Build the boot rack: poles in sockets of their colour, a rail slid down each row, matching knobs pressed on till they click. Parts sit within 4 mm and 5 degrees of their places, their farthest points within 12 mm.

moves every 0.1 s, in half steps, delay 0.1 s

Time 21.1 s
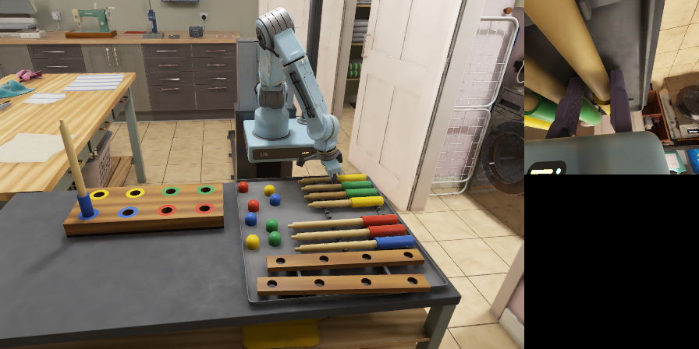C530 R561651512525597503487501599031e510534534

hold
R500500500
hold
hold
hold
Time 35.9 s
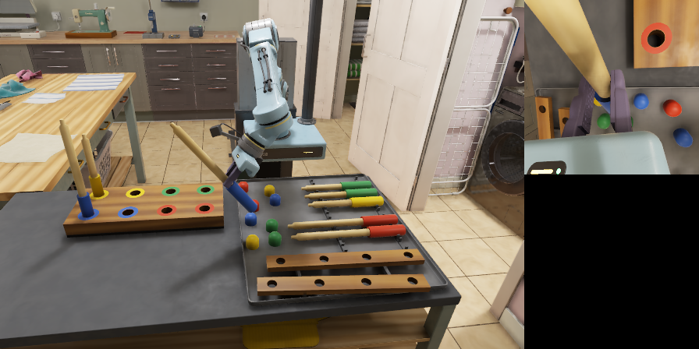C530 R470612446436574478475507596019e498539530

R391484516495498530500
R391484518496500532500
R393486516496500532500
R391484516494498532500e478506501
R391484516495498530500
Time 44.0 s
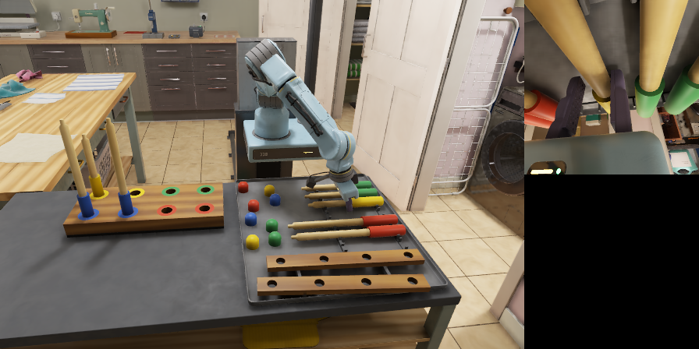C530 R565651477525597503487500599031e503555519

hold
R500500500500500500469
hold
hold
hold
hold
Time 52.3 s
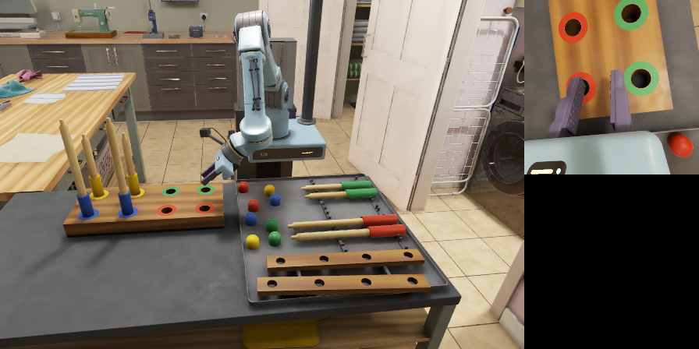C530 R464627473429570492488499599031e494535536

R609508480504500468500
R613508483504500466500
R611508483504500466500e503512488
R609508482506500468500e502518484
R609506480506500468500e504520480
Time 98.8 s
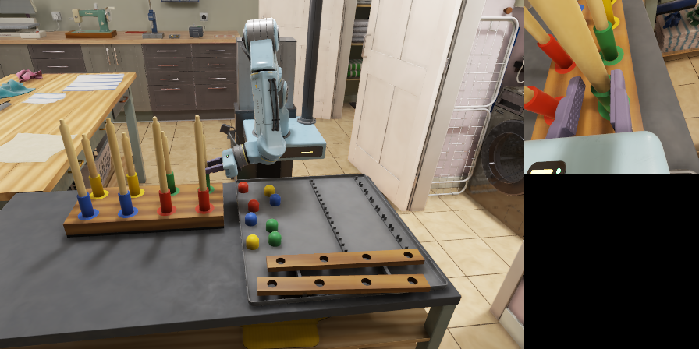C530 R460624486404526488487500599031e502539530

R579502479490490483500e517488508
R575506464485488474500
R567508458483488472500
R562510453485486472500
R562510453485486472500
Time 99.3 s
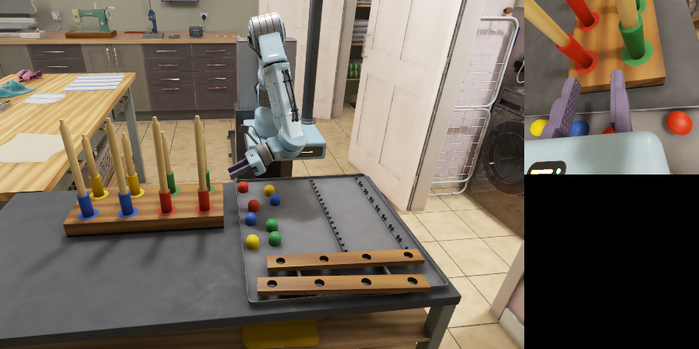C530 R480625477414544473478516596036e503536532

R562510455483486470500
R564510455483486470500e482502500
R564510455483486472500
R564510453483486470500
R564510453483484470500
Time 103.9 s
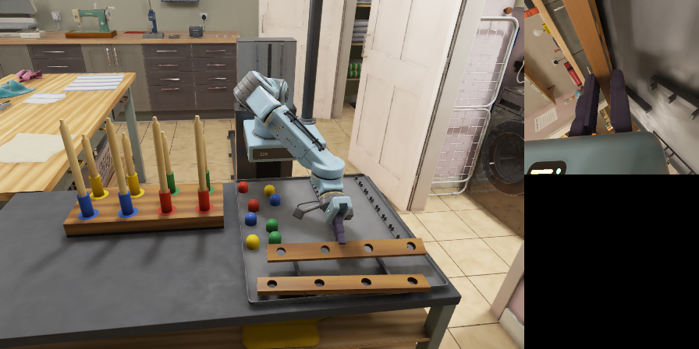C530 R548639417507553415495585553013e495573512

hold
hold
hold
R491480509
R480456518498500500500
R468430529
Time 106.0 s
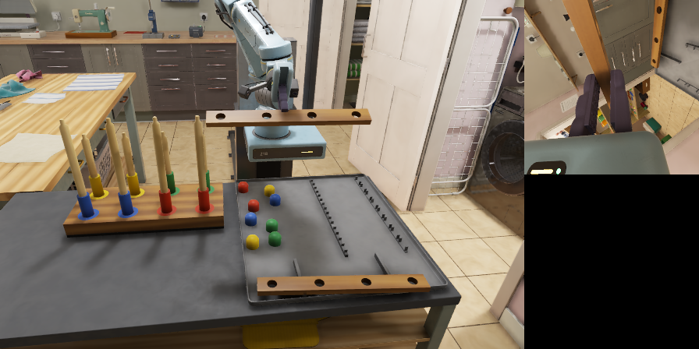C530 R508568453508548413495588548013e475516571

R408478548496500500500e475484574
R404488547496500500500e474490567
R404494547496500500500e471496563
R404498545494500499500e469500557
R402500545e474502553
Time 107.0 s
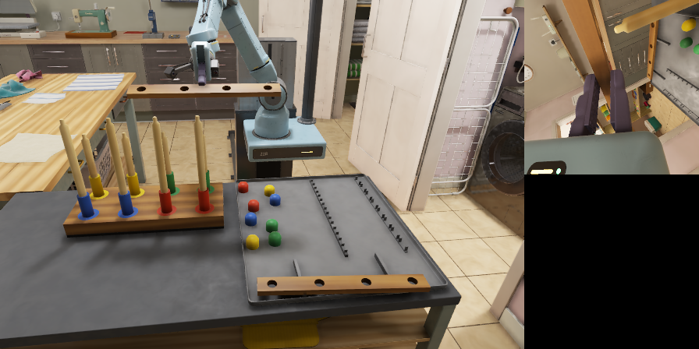C530 R457565479509541409495591540013e461516602

R400528525492500499500e433542524
R401538517490500499500e421556521
R409548505490498499500e410572514
R416558496490498499500
R419568491488500499500
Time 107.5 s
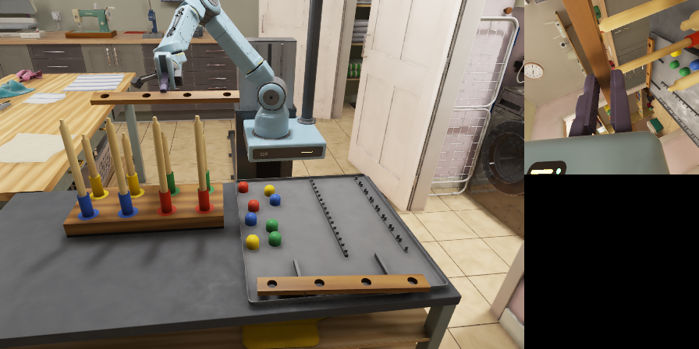C530 R431574484511533406495594533013e439532606

R427570489488500499500
R451562492
R476550497496500500500
R494528499
R498510502500500500500
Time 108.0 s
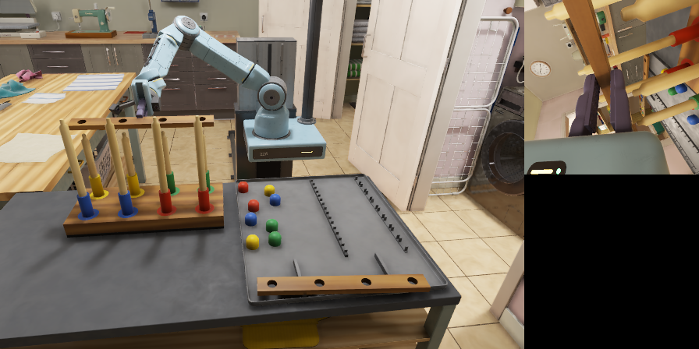C530 R417590482511526404496597526013e425551606

R500500500
hold
hold
hold
hold
hold
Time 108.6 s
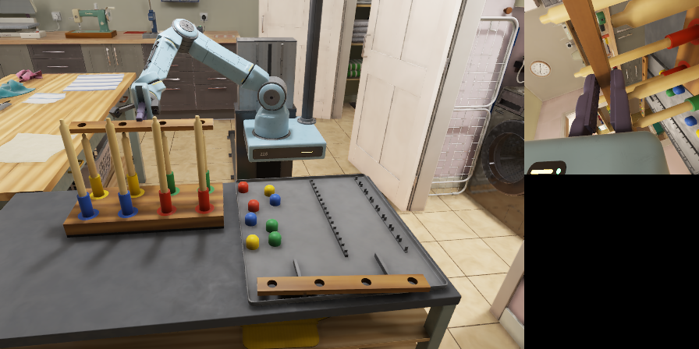C530 R417591482511526404496596526013e425550606

R502498502
hold
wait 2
R498510500
R496520500
R496524500500500498500
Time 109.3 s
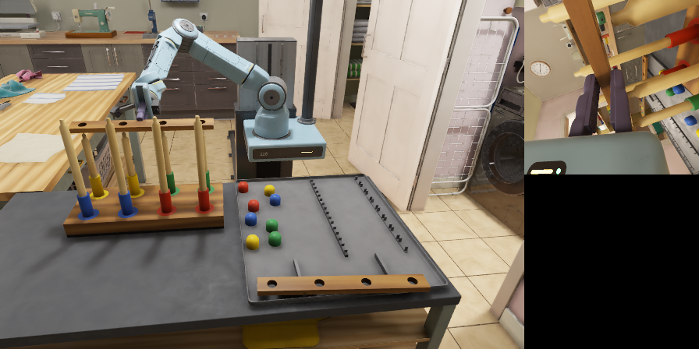C530 R417592482511526404496596526013e424552606

R498520500
R500518500
R500520500
R500520502
R500518502
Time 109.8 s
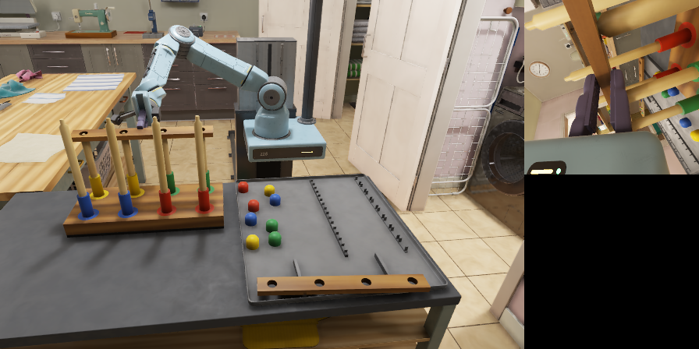C530 R417597482511526404496596526013e421558607

R500520500
R500518500
R500510500
hold
hold
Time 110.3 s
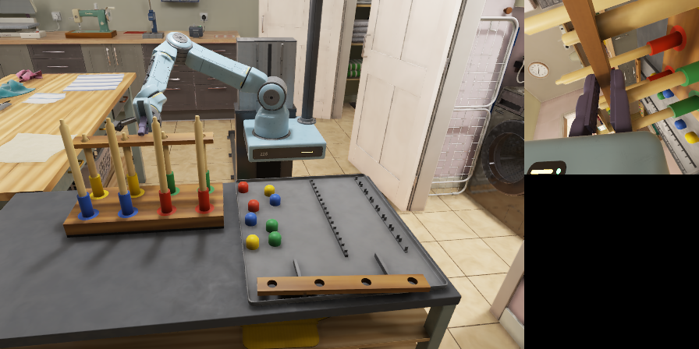C530 R417601482511526404496596526013e419562607

R500516500
R500536500
R500556500
R500572500502498504500
R502580500
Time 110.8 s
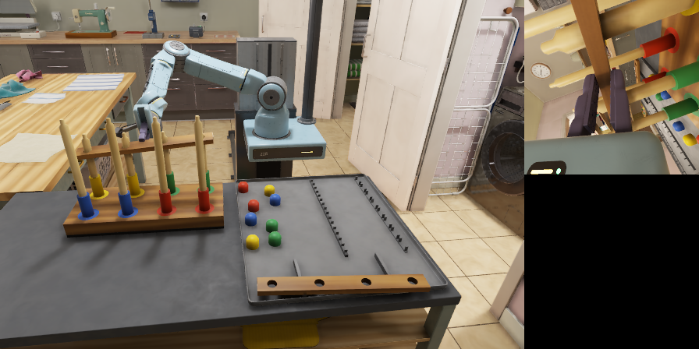C530 R416609482511525404499597525015e413577609

R502574500
R502558500
R502542500
R502530500
R502524500
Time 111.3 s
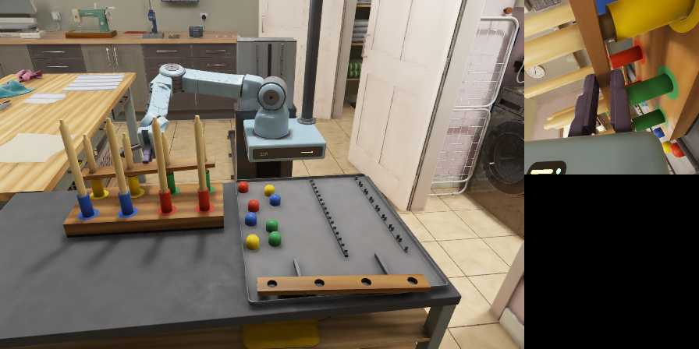C530 R416624482511525404496597525014e410594610

R502516500
hold
hold
hold
R500508500506500499516
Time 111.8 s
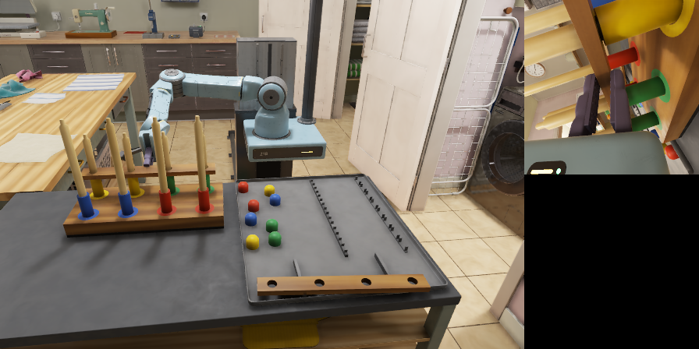C530 R416626482511524403496597523014e410597610

hold
R500506498504500500500
R502500502
R501498524
R507492545500502500500
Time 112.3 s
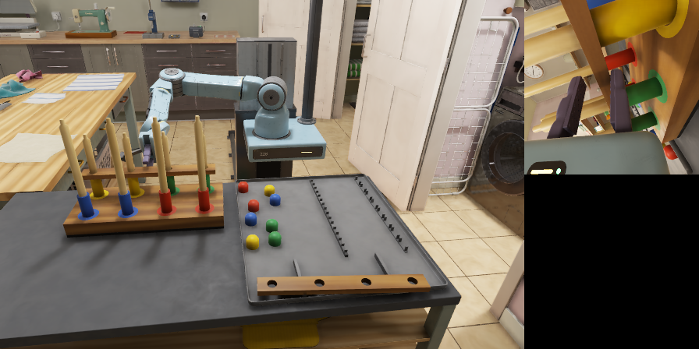C530 R417627483511525404496597525030e410595612

R526478537502508498500e500544548
R543466513502512498500e499558522
R552456502504516498500
R560448503506522497500e498504484
R570440502511526495500e498446470
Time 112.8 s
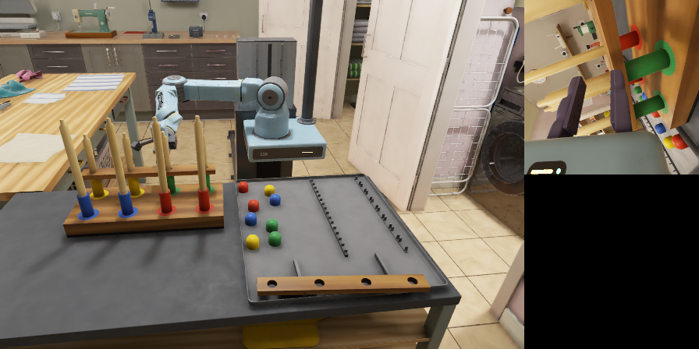C530 R426619489501528404500596528030e410605617

R574436503515530494500e502410452
R574438505517534492500e509392437
R572444504519536494500e521380424
R570450504519534496500
R570460504516536498500
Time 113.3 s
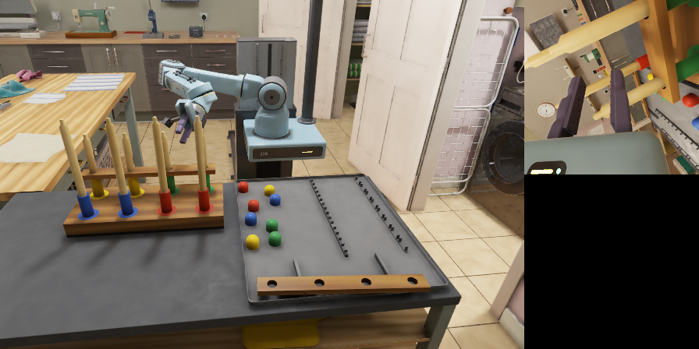C530 R446602490476541412516591538030e414576600

R566474504514536502500
R560494503511536507500
R552512504509538511500
R540534505502536514500e592410400
R532550504498532520500e607418396
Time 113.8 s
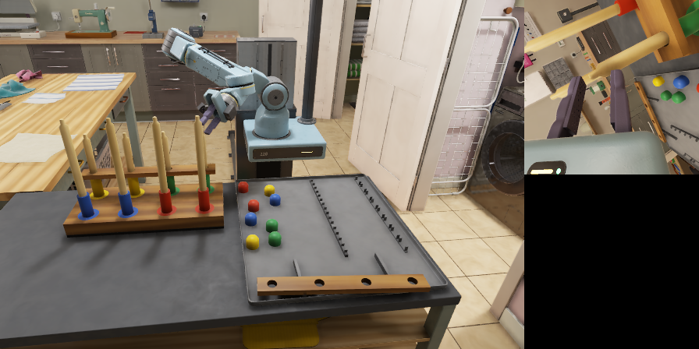C530 R462600491447546429526589539030e434548574

R520546502494522517500e604432416
R510532501493510511500e591442446
R504522502493504509500e587446462
R504520500495504507500e591452462
R504518500493504507500e599458463
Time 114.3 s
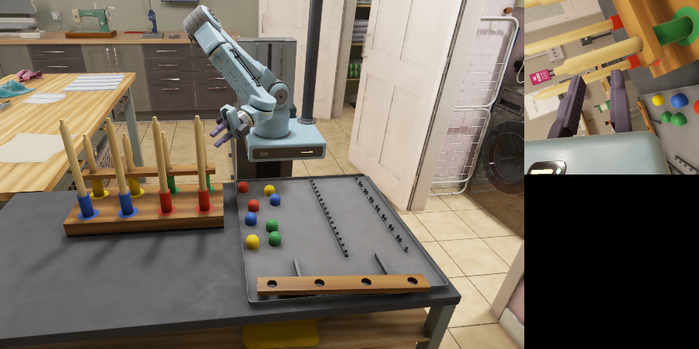C530 R466610491433535434519594530030e459532558

R504520500493504507500e601468459
R502518500493504507500e603476460
R502518500493502507500e601482459
R502514502495500505500e597490465
R502508502493500505500e596492471
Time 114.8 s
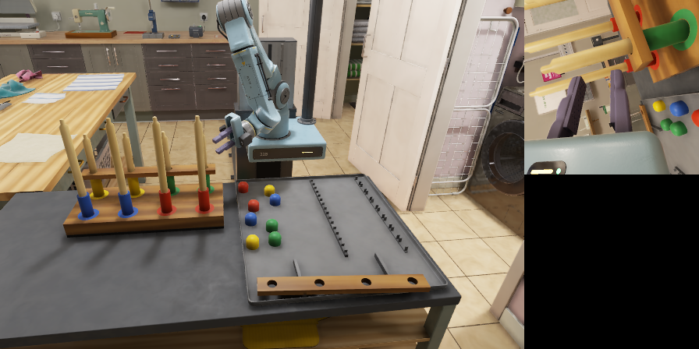C530 R467615491430526434514596523030e487526548

R502508500493502505500e596500471
R500512500496502504500e594508469
R500508500493500505500e598512471
R502506500493500505500e598520473
R502510500493500505500e594528471
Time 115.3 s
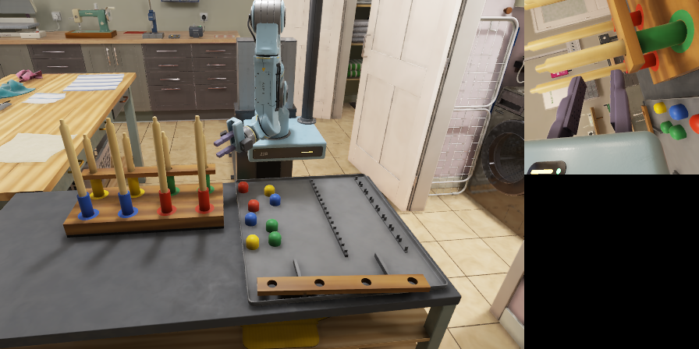C530 R467617491429519432510598517030e513528540

R502508500493500505500e594534473
R504514500489502509500e589550464
R508530501480506514500e573582442
R504544496478510514500
R495544489487512509500
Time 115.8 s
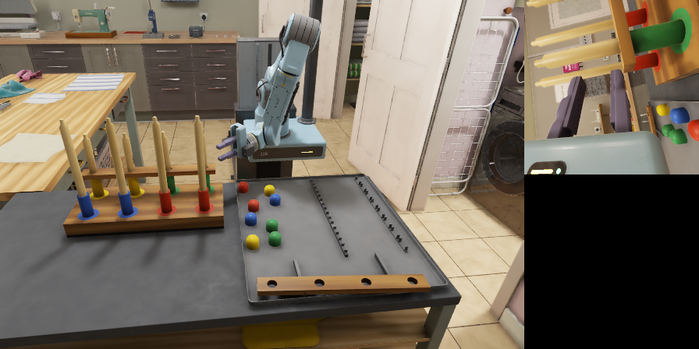C530 R469623491426505433502600505030e533545527

R489530491496512504500
R491514495
hold
hold
hold
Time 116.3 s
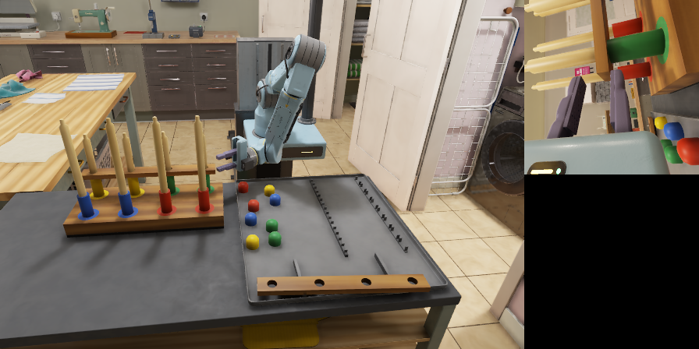C530 R467628490422500438500600501030e533550524

R491500491
R480500484
R476500481
R482498484
R485498488
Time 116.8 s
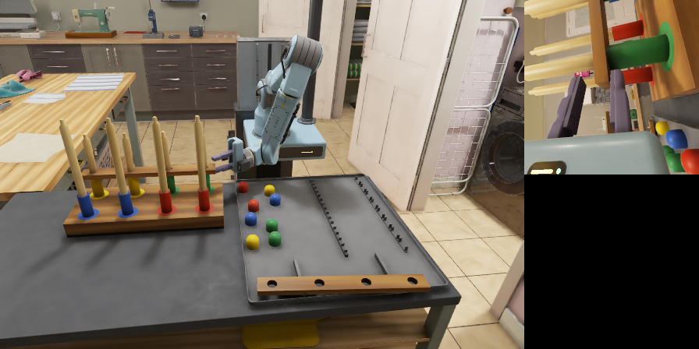C530 R463628486422501438500600501030e530551523

R489496493
hold
R500498498
R500500498498500500470
R500500500
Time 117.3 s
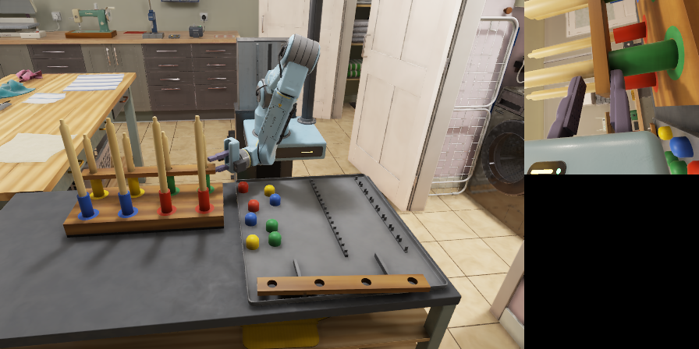C530 R461627485422501438500600501030e529550523

hold
hold
hold
hold
hold
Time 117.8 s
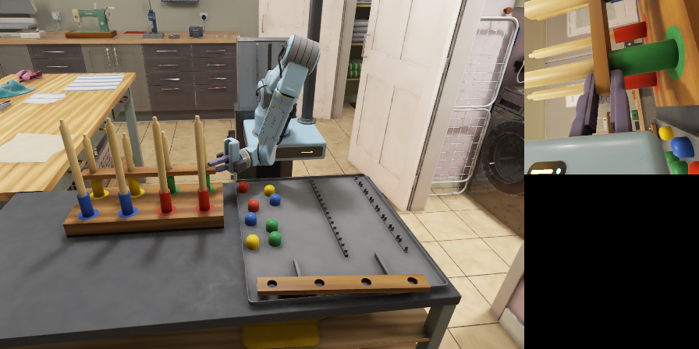C530 R461627485422500438500600500013e529550523

hold
R500480500
R500456500
R500432502
R500420500
R500414500
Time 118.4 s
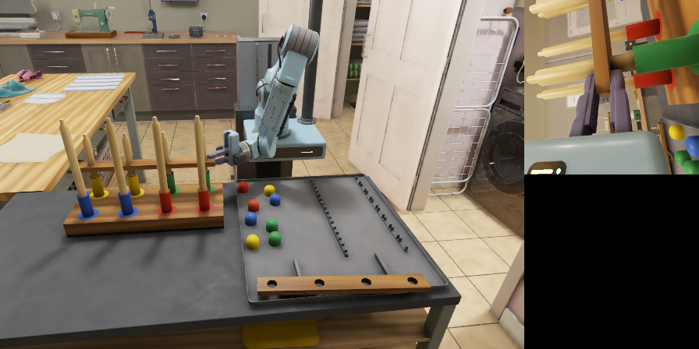C530 R461617485422501438500600501013e527538532

R500412500
R500414500
R500414500
R498406500
R500400500
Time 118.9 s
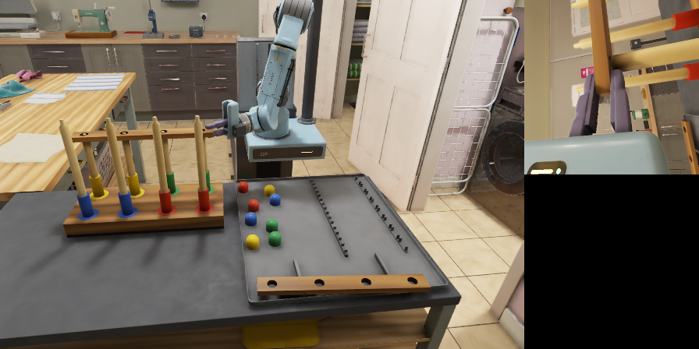C530 R461593485422500438500600501013e523520552

R500398500
R501400492
R505426460
R509456425500500502500
R513484405
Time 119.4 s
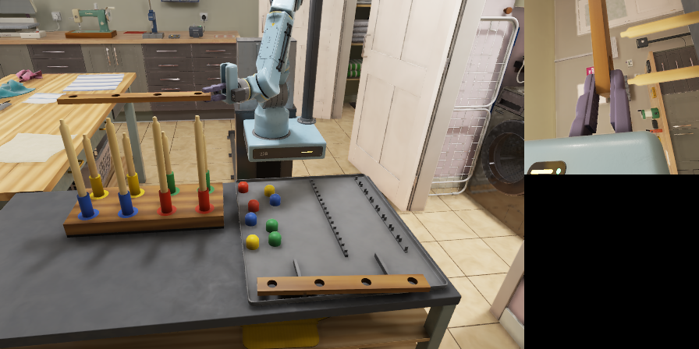C530 R462569479422500438500600500013e521512565

R513498405
R508514428
R505526454
R502518482
hold
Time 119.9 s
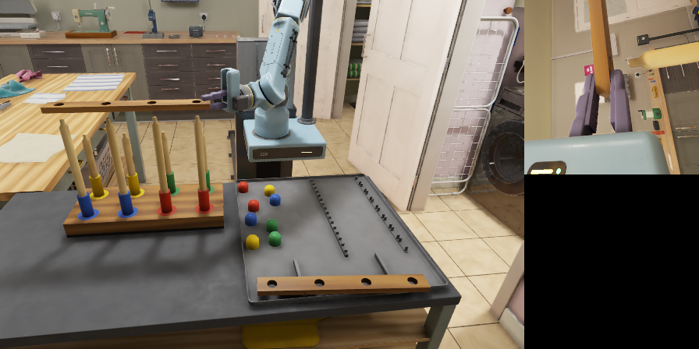C530 R464571460422500438499600501013e523520552

R500500500
hold
hold
hold
R500512500
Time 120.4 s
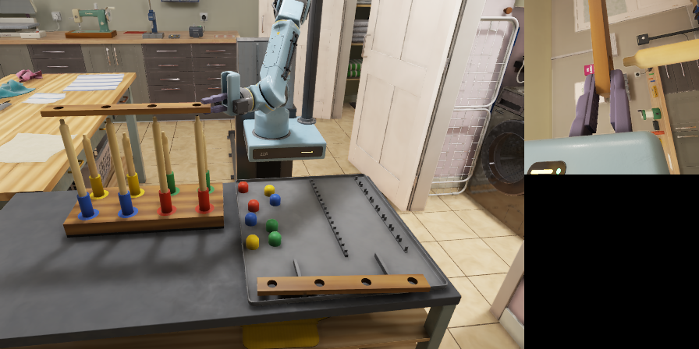C530 R464571460422500438499600500013e523520552

R500522500502500502500
R500526500
R500524500e510512485
R500522500e510512487
R500522500e506512487
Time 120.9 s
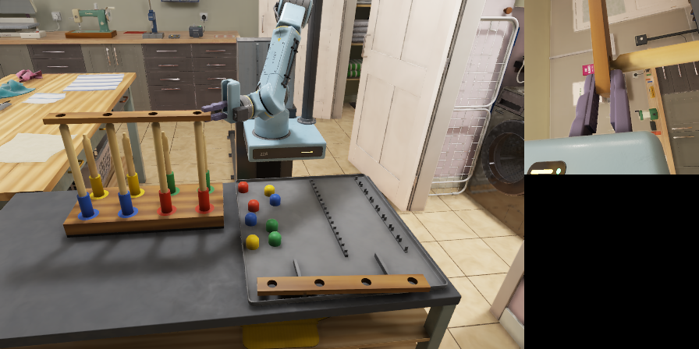C530 R464577460422500438499600501013e525522548

R498522500
R500520500
R500514500
hold
R500500500
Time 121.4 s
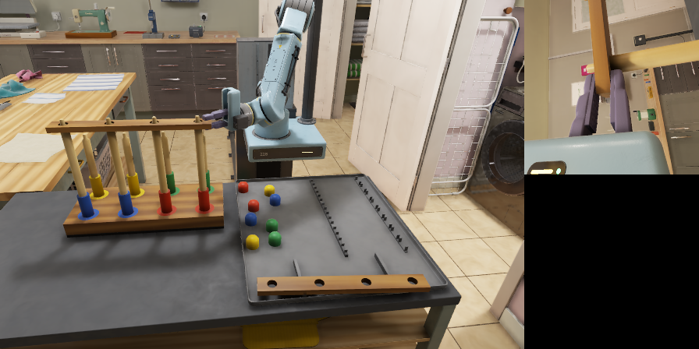C530 R464581460422500438499600501013e525525546

hold
R500502500
R500518500
R500536500
R500556500
R500572500
R500578500
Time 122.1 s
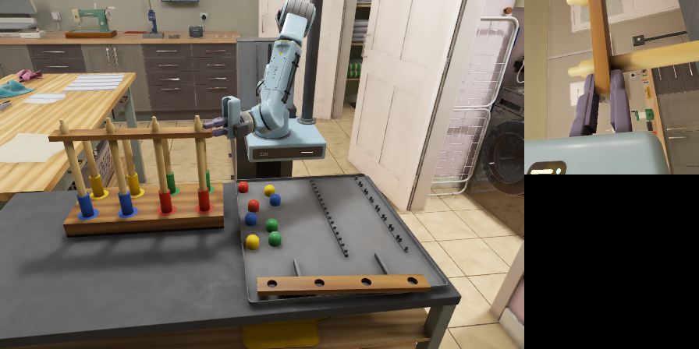C530 R464591460422500438499600501013e527531539

R500580500
R500578500
R498580500
R498578500
R500576502
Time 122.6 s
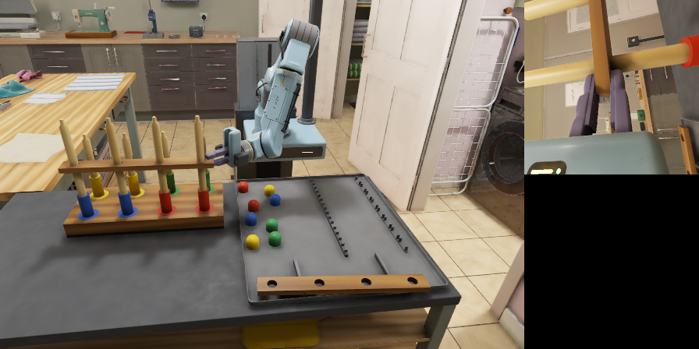C530 R464613460422500438499600501013e528545526

R500560502
R500542500500500498500
R500532500
R500522500
R500514500
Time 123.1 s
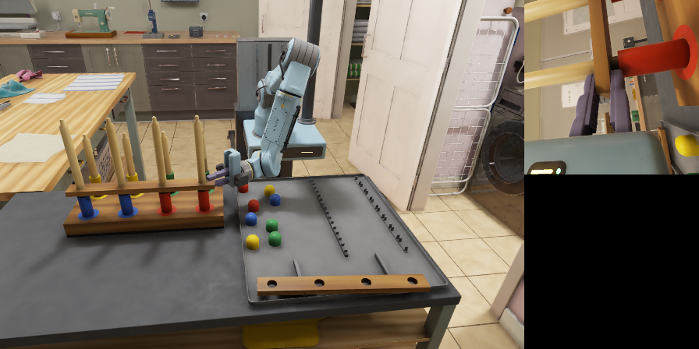C530 R464626460422501438500600501013e529554521

hold
R502502500500500498500
hold
R500502500500500498517
R500502500500500500500
hold
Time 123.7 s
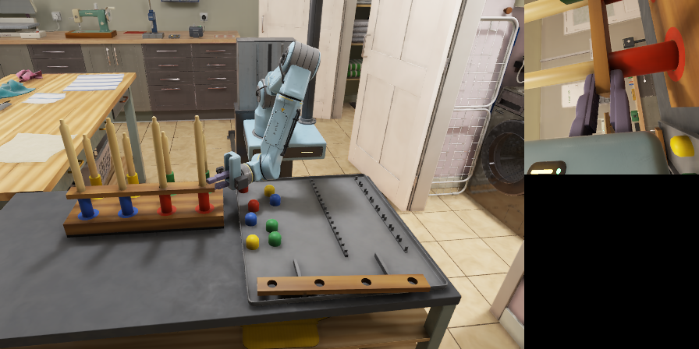C530 R464627460422500438500600501013e529555520

R502502500502500500500
R506504503
R525506513
R550506520502496498522
R577502495508486497500
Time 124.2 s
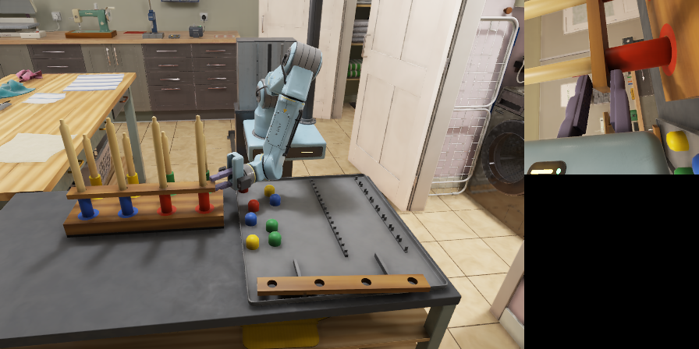C530 R469628462423501437500600502035e532554521

R589502462515476494500
R593506442517472492500
R598506435517470492500
R594504436517470492500
R594504434517468492500
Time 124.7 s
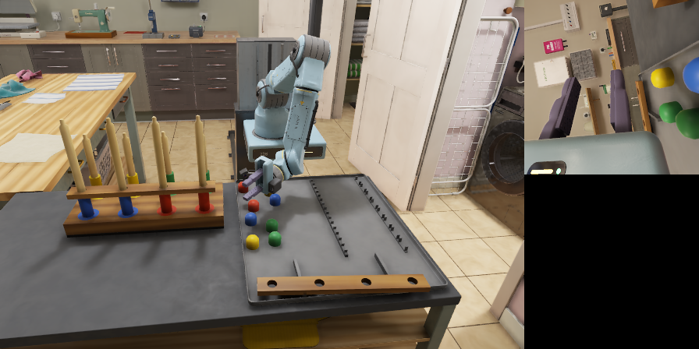C530 R494629448441516421504598517036e537549526

R596504435517468490500
R596506435519468490500
R592506436519470492500
R596506437517468492500e501508494
R598506437517468490500
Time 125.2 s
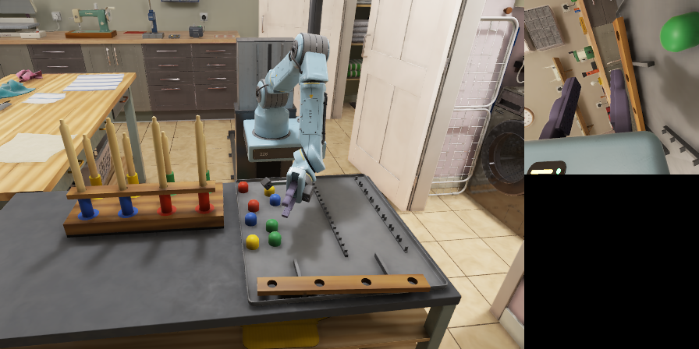C530 R520631430468534412504594535036e536549526

R598504439517468490500
R596504437519468492500
R592508438517470492500
R590518434517472492500
R576532434515476492500
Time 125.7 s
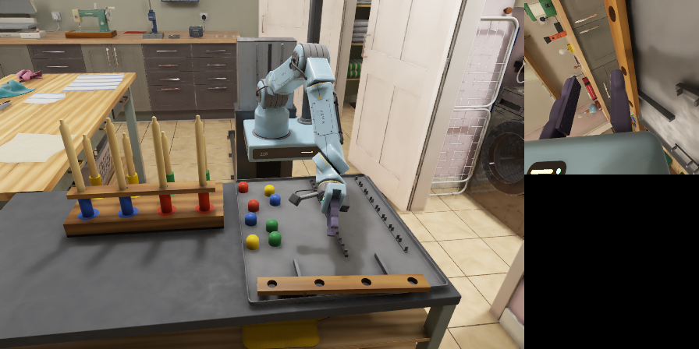C530 R546633413496550414499586550036e537558521

R548540447509484495500
R518538464502492498500
R504524482
R499510494
hold
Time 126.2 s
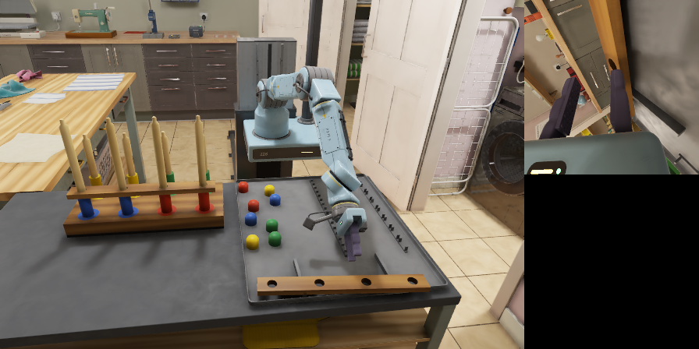C530 R552640405503553416497585553036e539570516

hold
hold
hold
R498500498
hold
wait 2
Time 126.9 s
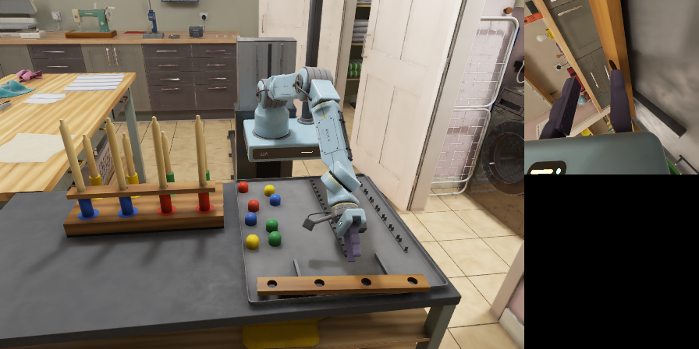C530 R552640404503553415497585553036e539570516

R501518494
R499536490
R500548486
R502540484e511548489
R502530484
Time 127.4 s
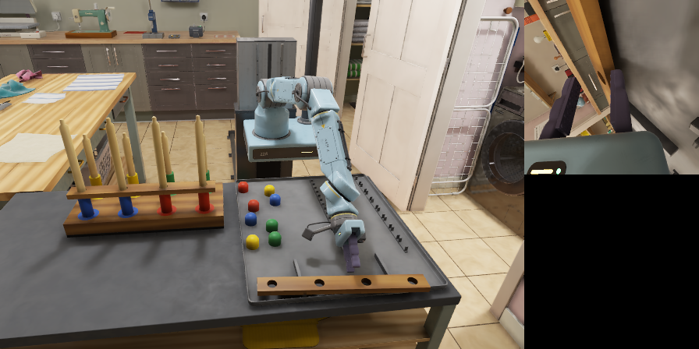C530 R552649401503553416497585553036e540579513

R502514482
R498504482
R502500482500500500464
R503498490
hold
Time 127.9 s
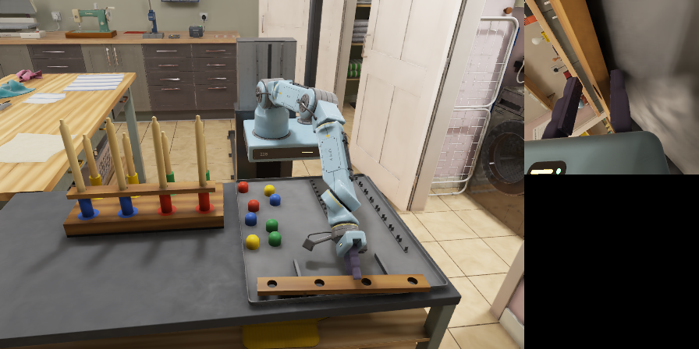C530 R552651397503554416497584554024e544587513

hold
hold
hold
hold
R498478504
